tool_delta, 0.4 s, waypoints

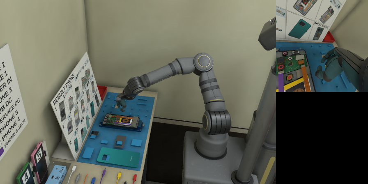R -64 888 1124, -8 99 -12, -45 8 89, 5, tips 15 27 91, 15 52 92, 5 37 62. Base. Camera 928, 2 57 82, 100 -3 0

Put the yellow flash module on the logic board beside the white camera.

R461527505487502558500t500500500i500500500m500500500 B500500500
